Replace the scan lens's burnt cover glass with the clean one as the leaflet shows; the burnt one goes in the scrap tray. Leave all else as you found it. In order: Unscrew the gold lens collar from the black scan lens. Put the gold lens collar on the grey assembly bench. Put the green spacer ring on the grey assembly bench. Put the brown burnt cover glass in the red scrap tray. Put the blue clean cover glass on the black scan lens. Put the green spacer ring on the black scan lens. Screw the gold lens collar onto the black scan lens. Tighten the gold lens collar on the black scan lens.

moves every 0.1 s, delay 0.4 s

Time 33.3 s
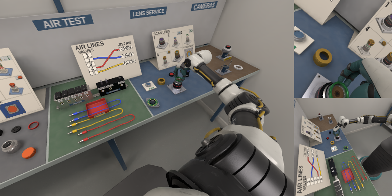C547 R555624412500600500454500589039t515519624i524573625m507573625r490540561l479540555e586582313 E464546

R451518470500480500500r500501498l500501498
R464537478500479500500
R479550487500480500500
R491552495500483501500i499494499r499502499
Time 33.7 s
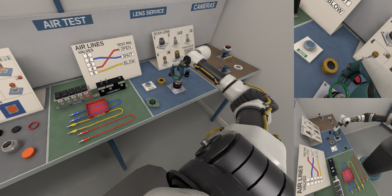C547 R544619405500600500440500580039t515519624i524573625m507573625r490541558l479541552e588579312 E464546

R497543498500487501500
R499528499500492500500
R500517498
R500506499
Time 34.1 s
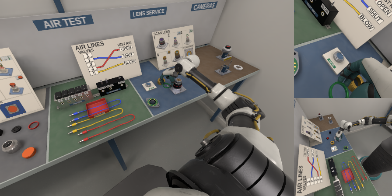C547 R532634398500600500421500562039t515519624i524573625m507573625r490542556l478542551e581593311 E464546

hold
hold
hold
Rt500506499i500497499m500497499
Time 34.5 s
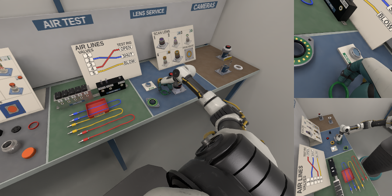C547 R531645398500600500416500554039t515519624i524573625m507573625r490543556l478542551e577598311 E464546

Rt499500500i500499500m500499500
Rt500498500i500502500m500502500
Rt500496500i500505500m500504500
Rt500493500i500509500m500510500r500499502l500499501
Rt500494500r501496503l501497503
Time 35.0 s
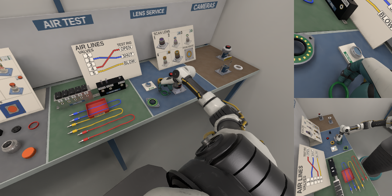C547 R531646398500600500416500554040t515518624i524573625m507573625r490543556l478542551e577598311 E464546

Rt500497500m500505500r500499505l501498505
Rr500499503
R499493498r500501505l500500503
R499484498r500499505l500501503
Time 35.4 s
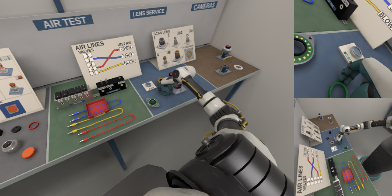C547 R532646398500600500416500554054t515512624i524581625m507582626r490542557l478540552e577598311 E464546

R500471499500503500500r500499505
R500458499500509500500r500500502l500500502
R505449502500514500500r500500501
R514446507501518501500
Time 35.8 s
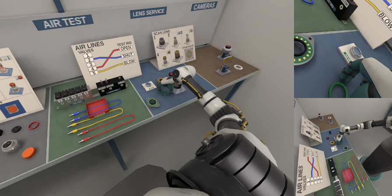C547 R531644398500600500416500554056t515511624i524582625m507583626r490541563l478539557e578597311 E464546

R528455515501520501500l501500501
R540472523500520501500
R547490527500520501500
R547502528500519500500
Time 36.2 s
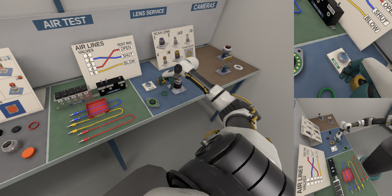C547 R534627399500600500425500567056t515511624i524582625m507583626r490540566l478539558e586586312 E464546

R536510521501516500500
R519517511500511500500
R505519502501506499500
R499516498
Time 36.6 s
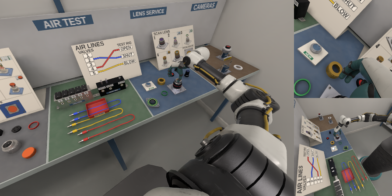C547 R550620409499600501445499584056t515511624i524582625m507583626r490540566l479540559e589578313 E464546

R499510498
hold
hold
hold
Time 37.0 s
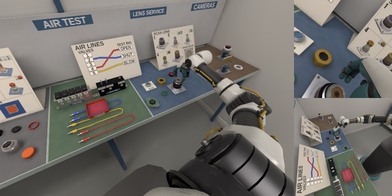C547 R555627412499600501454499589056t515511624i524582625m507583626r490540566l479540559e586583312 E464546

Rt500505500i500495500m500495499
R499498498
Rt500505500i500495500m500495500
Rt500504500i500495500m500496500
Rt500504500i500495500m500496500
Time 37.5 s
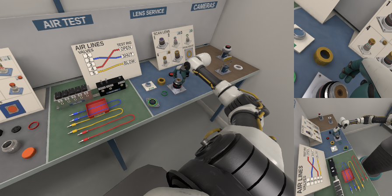C547 R555629412500600502454498589055t515512624i524582625m507582625r490540566l479540559e586584312 E464546

Rt500504500i500495500m500495500
Rt500499500i500496500m500496500
Ri500501500m500496500
Rt500504500i499499500m500499500
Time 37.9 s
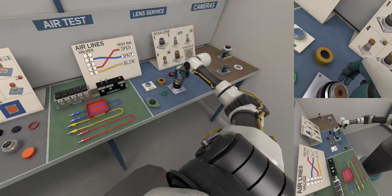C547 R555629412500600502454498589043t515517624i524575625m507576625r490540566l479540559e586584312 E464546

Rt500509499i499497499m500498499r500500498l500500499
Rr500500497l500500497
R500496498i500496500m500496499
R500492499t501508499i500496500m500495499r500500497
R499486499500499500500t501509499i500495500r500500497l500500498
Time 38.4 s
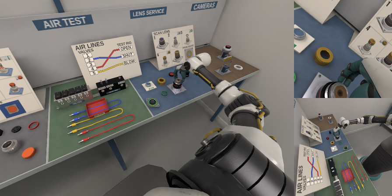C547 R555629412500600502454498589040t515518624i524573625m507573625r490540566l479540559e586584312 E464546

R497481498500498500500t501511499i499494499m499494499l500501498
R489473494500494500500t501512498m499493498r500500497l501501498
R477470490500490500500t501514497i499493498l501501498
R460477484500487500500
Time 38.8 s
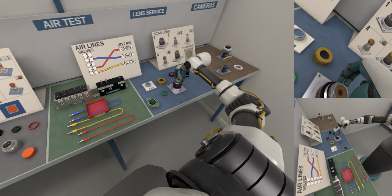C547 R555627412499600501454498589038t515519624i524572625m507572625r490540562l479540556e586583312 E464546

R447489480500486500500r500501498l500500498
R439497477500486500500
R438498477500485500500
R439498477500484500500t501514498m500493498r499501498l500501499
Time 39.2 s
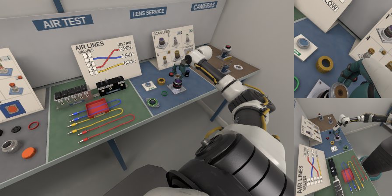C547 R547618410499600502445498583038t515519624i523572625m506572625r490540559l479541553e587580313 E464546

R439498477500483501500
R438498477500483501500
R439498477500483500500r500502499
R439498477500482500500
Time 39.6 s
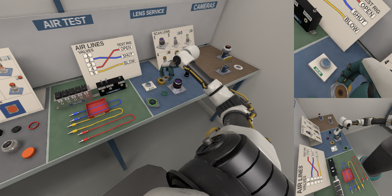C547 R525617401499600501430499571037t515519624i524572625m506572625r490541557l479541552e577592315 E464546

R439498477500482500500
R438498477500482500500
R439498476500482500500
R439498476500482500500
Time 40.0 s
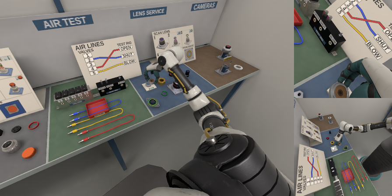C547 R502617393498600501415498553038t515519624i524572625m506572625r490543556l478542551e557604318 E464546

R440498477500482500500
R439498477500482500500
R439498477500482500500
R440498476500483500500
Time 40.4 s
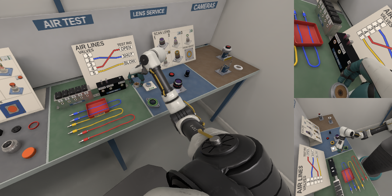C547 R479617385498600500405498532038t515519624i524572625m506572625r490543556l478542551e533610318 E464546

R439497476500483500500
R440497477501484500500
R440498477501485500500
R442504477501486500500
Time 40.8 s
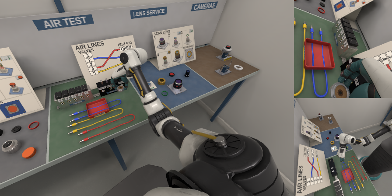C547 R456618376498600500400498508038t515519624i524572625m506572625r490543556l478542551e510608315 E464546

R446511478500486500500
R461522484500487500500
R479527491500488501500
R493520496
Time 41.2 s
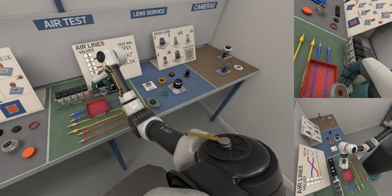C547 R437618369498600500400498491038t515519624i524572625m506572625r490543556l478542551e495603312 E464546

R499508499501497501500
hold
hold
R499498498
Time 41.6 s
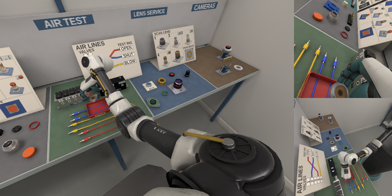C547 R423627364498600499404498473038t515519624i524572625m506572625r490543556l478542551e486598309 E464546

hold
R500500498
R503508496500498500500
R506519494500496500500
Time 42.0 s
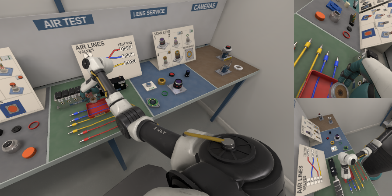C547 R423627364498600500404498473038t515519624i524572625m506572625r490543556l478542551e486598308 E464546

R507529494500495500500
R505532495500496500500t500514497i499493499
R503527496
R501520497
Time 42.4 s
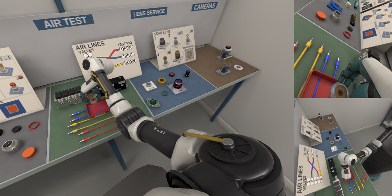C547 R424631363498600499405498470038t515519624i524572625m506572625r490543556l478542551e486599308 E464546

R500512498
R500508498
R500504498
hold
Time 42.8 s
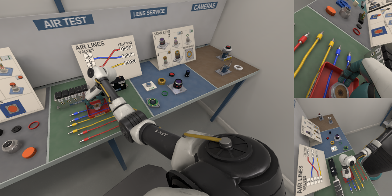C547 R426642362498600499406498467037t514519624i523572625m506572625r490543556l478542551e488602307 E464546

R500499499
hold
hold
Rt500507499i500497499m500497499
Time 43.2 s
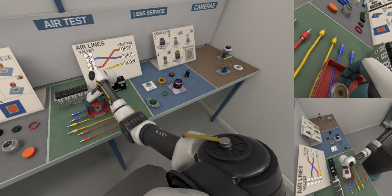C547 R426645362498600499406498467037t514519624i523572625m506572625r490543556l478542551e489603306 E464546

Rt501500500i500499500m500499500
Rt500498500i500502500m500502500
Rt500496500i500504500m500504500
Rt500496500i500507500m500507500r500499502l500499501
Rr500497503l500498504
Rt501499500r500499505l500499503
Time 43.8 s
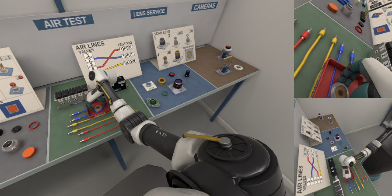C547 R426645362498600499406498467040t514518624i524572625m506572625r490543556l478542551e488603306 E464546

Rr500499503l501499505
R500493498r500500502l501499504
R500485498r500499505l501499504
R500476498
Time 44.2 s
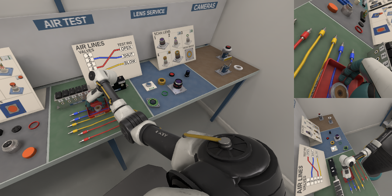C547 R426644362498600499406498467050t514514624i524579625m506579625r490541558l478540554e489603306 E464546

R500470499500502500500r500500504l500500502
R500462499500506500500r500500502
R501452500500511500500
R509449505500514499500
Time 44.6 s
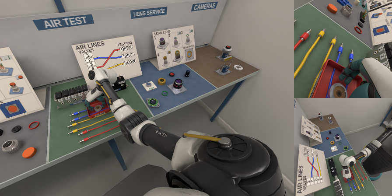C547 R426642362498600499406498467050t515514624i524579625m506579625r490540563l479539558e488602306 E464546

R522456514500517499500
R536471524500518500500
R545486530500519500500
R549495534500520500500
